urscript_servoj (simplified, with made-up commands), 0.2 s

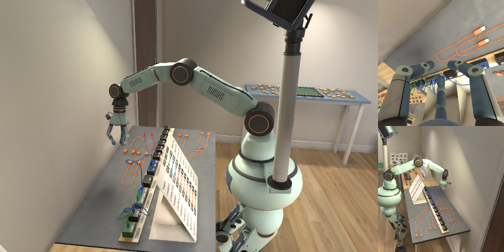R joints 13 54 59 15 66 133, 633 -94 189, -1 23 -97, -89 -45 -10, 32, tips 0 -24 147, 21 12 147, -21 12 147. Torso joints 313. Base. Camera 213 1109 843, 6 -91 -41, -100 -8 4
servoj([0.2312, 0.9427, 1.0330, 0.2640, 1.1566, 2.3184])
rq_move(197)
set_thumb([0.000, -0.024, 0.147])
set_index([0.021, 0.012, 0.147])
set_middle([-0.021, 0.012, 0.147])
set_torso([0.313])
set_base([0.000, 0.000, 0.0000])

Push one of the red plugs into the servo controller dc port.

servoj([0.2329, 0.9443, 1.0306, 0.2651, 1.1585, 2.3165])
set_middle([-0.021, 0.013, 0.147])
set_base([0.002, -0.028, 0.0002])
